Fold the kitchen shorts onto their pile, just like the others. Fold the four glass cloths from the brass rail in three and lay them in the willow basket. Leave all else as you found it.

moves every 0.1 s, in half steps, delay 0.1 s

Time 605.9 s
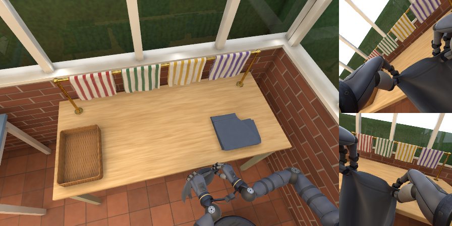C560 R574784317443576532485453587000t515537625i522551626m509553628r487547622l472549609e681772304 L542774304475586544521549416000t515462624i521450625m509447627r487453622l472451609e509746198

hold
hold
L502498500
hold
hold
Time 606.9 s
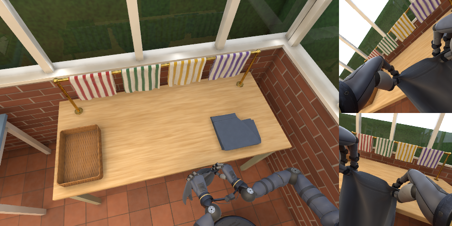C560 R574784317443576532485453587000t515537625i522551626m509553628r487547622l472549609e681772304 L542774304475586544521549416000t515462624i521450625m509447627r487453622l472451609e509747198

hold
hold
hold
hold
hold
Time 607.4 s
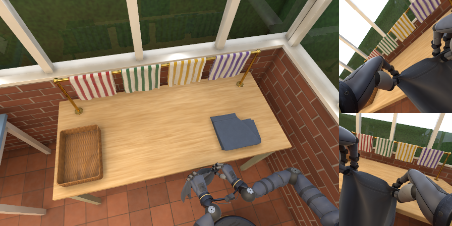C560 R574784317443576532485453587000t515537625i522551626m509553628r487547622l472549609e681772304 L542774304475586544521549416000t515462624i521450625m509447627r487453622l472451609e509747198

hold
hold
hold
hold
hold
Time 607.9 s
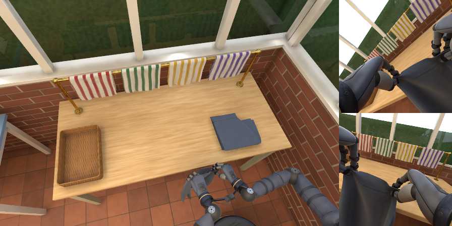C560 R574784317443576532485453587000t515537625i522551626m509553628r487547622l472549609e681772304 L542774304475586544521549416000t515462624i521450625m509447627r487453622l472451609e509747198

hold
hold
hold
hold
hold
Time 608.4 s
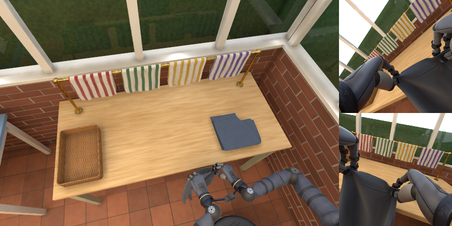C560 R574784317443576532485453587000t515537625i522551626m509553628r487547622l472549609e681772304 L542774304475586544521549416000t515462624i521450625m509447627r487453622l472451609e509747198

hold
hold
hold
hold
hold
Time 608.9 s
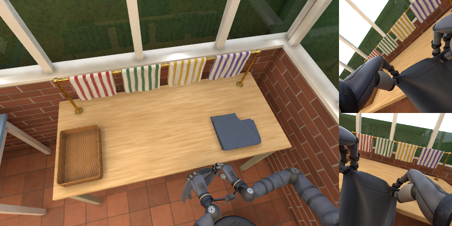C560 R574784317443576532485453587000t515537625i522551626m509553628r487547622l472549609e681772304 L542774304475586544521549416000t515462624i521450625m509447627r487453622l472451609e509747198

hold
hold
hold
hold
hold
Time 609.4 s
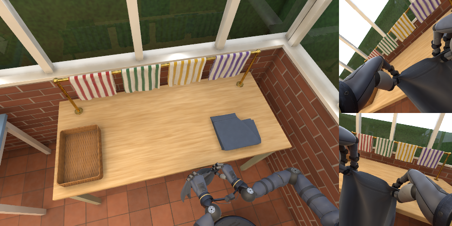C560 R574784317443576532485453587000t515537625i522551626m509553628r487547622l472549609e681772304 L542774304475586544521549416000t515462624i521450625m509447627r487453622l472451609e509747198

hold
R498504504 L498504504
R495512511498498500500 L495512509
R492522519498496498500 L492520517498498498500
R489528526498496498500 L491526523
R485532530498496496500 L489532527496498498500
R484532534496496497500e498494504 L485534530496496497500e507508523
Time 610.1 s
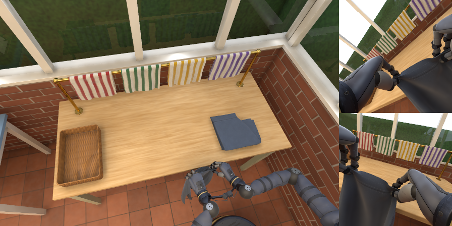C560 R571791322444578529482455587000t515537625i522551626m509553628r487547622l472549609e682773304 L540780309475587542523547415000t515462624i521450625m509447627r487453622l472451609e510749201

R484532536496494498500e497492504 L484534532496496497500e507506525
R484530538498494496500e497494504 L482534534496496497500e509510523
R484528538497494494500e490492503 L482534534495496495500e509512525
R482524538495494491500e485486506 L482534534495496493500e509510523
R481524541495494489500e479482507 L480534535495496489500e509508525
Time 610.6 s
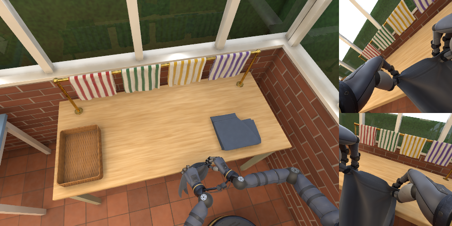C560 R567799331446581523476458588000t515537625i522551626m509553628r487547622l472549609e679770305 L535789317478590537528542414000t515462624i521450625m509447627r487453622l472451609e513752208

R479522543496494486500e475478507 L480534535494496487500
R479520541496492486500e473476507 L478532537494496487500
R481516541494492487500 L480530537494498487500
R483514542494494485500 L478530537494498485500
R483512540496496482500 L478530537496500484500
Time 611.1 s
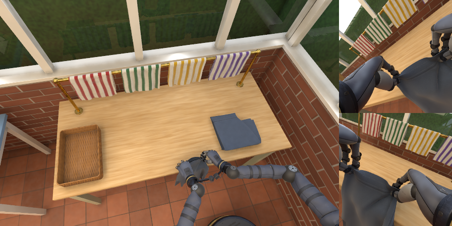C560 R562805342455588516465467588000t515537625i522551626m509553628r487547622l472549609e672764307 L530798327488594531535533412000t515463624i521450625m509447627r487453622l472451609e516754216

R482508536498498482500 L480528535496500484500
R486506532498498484500 L483526528496500484500
R491506523499500488500 L488518522499500488500
R494502517499500492500 L492512515499500492500
R497500508 L497506508
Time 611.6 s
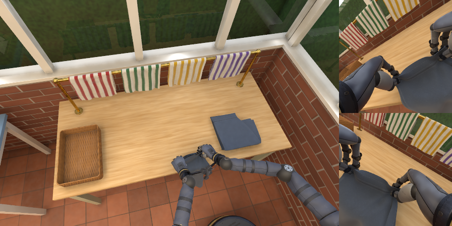C560 R558807350467594513460474588000t515537625i522551626m509553628r487547622l472549609e663759306 L526805334501596528539526412000t514463624i521450625m509447627r487453622l472451609e518755221

R498498504500500498500
R500498500
hold
hold
hold
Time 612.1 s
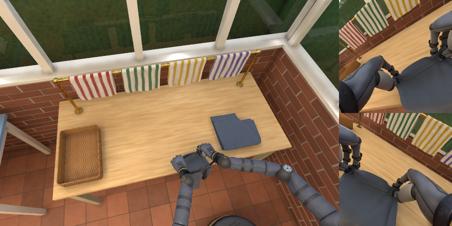C560 R558807350469594512459475588000t515537625i522551626m509553628r487547622l472549609e662758306 L526806335501596528539525412000t514463624i521450625m509447627r487453622l472451609e518755221

L500502500
hold
L500502500
hold
L500500500
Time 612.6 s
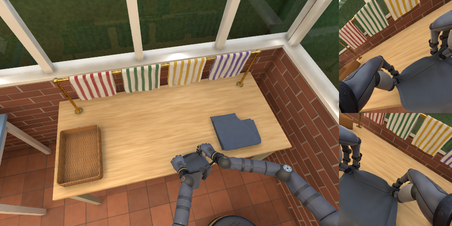C560 R558807350469594512459475588000t515537625i522551626m509553628r487547622l472549609e662759306 L526806335501596528539525412000t514463624i521450625m509447627r487453622l472451609e519755221

hold
hold
hold
hold
hold
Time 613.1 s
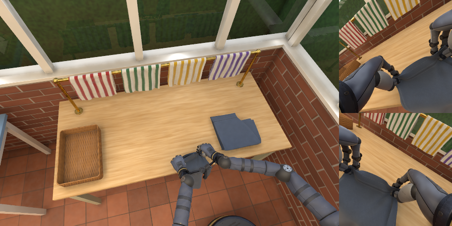C560 R558807350469594512459475588000t515537625i522551626m509553628r487547622l472549609e662759306 L526806335501596528539525412000t514463624i521450625m509447627r487453622l472451609e519755221

hold
hold
hold
hold
hold
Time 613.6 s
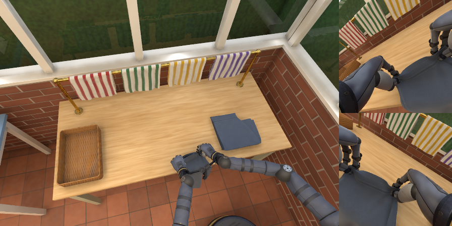C560 R558807350469594512459475588000t515537625i522551626m509553628r487547622l472549609e662759306 L526806335501596528539525412000t514463624i521450625m509447627r487453622l472451609e519755221

hold
hold
hold
hold
hold
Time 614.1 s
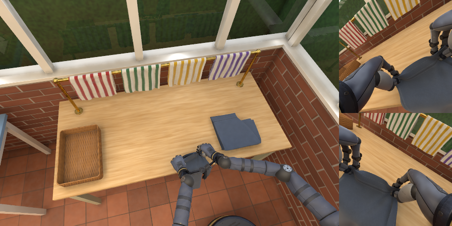C560 R558807350469594512459475588000t515537625i522551626m509553628r487547622l472549609e662759306 L526806335501596528539525412000t514463624i521450625m509447627r487453622l472451609e519755221

hold
hold
hold
hold
hold
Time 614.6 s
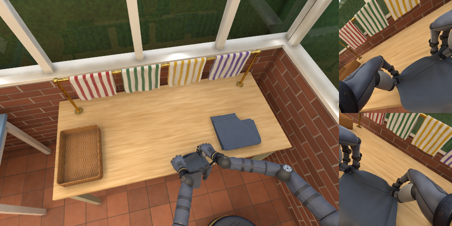C560 R558807350469594512459475588000t515537625i522551626m509553628r487547622l472549609e662759306 L526806335501596528539525412000t514463624i521450625m509447627r487453622l472451609e519755221

hold
hold
hold
R503498496500502502500 L502494498500502502500
R507494487501506506500 L505486493498506504500
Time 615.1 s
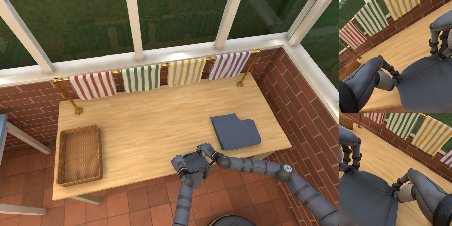C560 R558807350468594512460475588000t515537625i522551626m509553628r487547622l472549609e662759306 L526806335501596528539525411000t514463624i521450625m509447627r487453622l472451609e518755221

R511490476501510508500e519506504 L507478487499508508500
R514486468499514510500e521508504 L508470483501512510500
R515484460500516514500e522516501 L510464479502516514500
R517484456500518516500 L511464476500516514500
R514484452500520516500 L513466476500518514500
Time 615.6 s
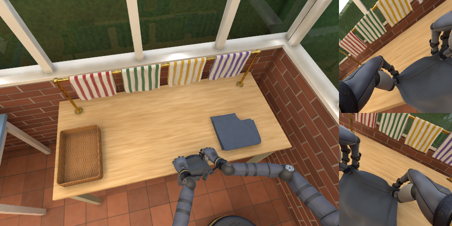C560 R561803341460590517475471592000t515537625i522551626m509553628r487547622l472549609e668763306 L528798330494596528525529408000t515463624i521450625m509448627r487453622l472451609e515750216

R514484452500522514500 L511466474502518514500
R512484448500522514500 L509466475502520514500e485474476
R510486448499522512500 L509470475499520512500e485468476
R508488453499520510500 L509474477499518510500
R507490459499516508500e486512488 L508480479499516508500
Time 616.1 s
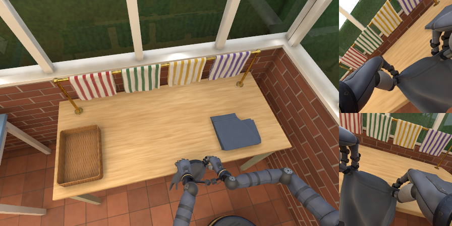C560 R565799328453584526499470595000t514537625i522550626m509554628r487547622l472549609e668769303 L530790323488594531504531405000t515463624i521450625m509448627r487453622l472451609e511744210

R504494465501512506500e487508490 L506486483501512506500
R501496478500510504500e489508491 L503488488500508504500
R501498488e493506495 L503494494
R502498496e498500500
hold
